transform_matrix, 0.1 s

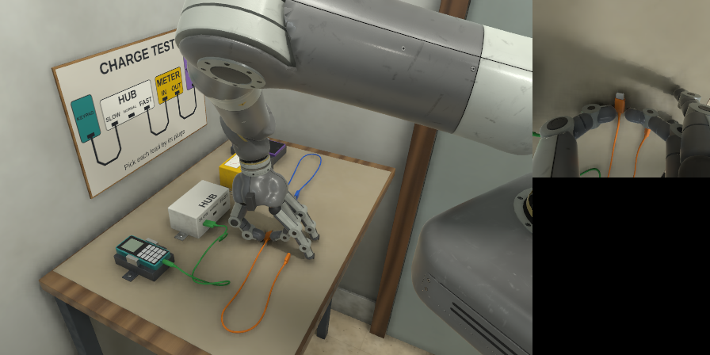R 511 146 9, -10 -9 -99, -71 -69 14, 12, tips 0 -20 160, 30 95 176, 0 16 159, -30 95 176. Base. Camera -57 481 591, 73 -42 -54, -51 -86 0
matrix: 0.695 -0.712 -0.103 0.511 -0.719 -0.688 -0.093 0.146 -0.005 0.139 -0.990 0.009; gripper: 0.012; thumb: 0.000 -0.020 0.160; index: 0.030 0.095 0.176; middle: 0.000 0.016 0.159; ring: -0.030 0.095 0.176
base: 0.000 0.000 0.000

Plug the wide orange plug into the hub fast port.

matrix: 0.695 -0.712 -0.103 0.511 -0.719 -0.688 -0.093 0.146 -0.005 0.139 -0.990 0.011; thumb: 0.000 -0.020 0.159; index: 0.030 0.117 0.163; middle: 0.000 0.016 0.160; ring: -0.030 0.117 0.163
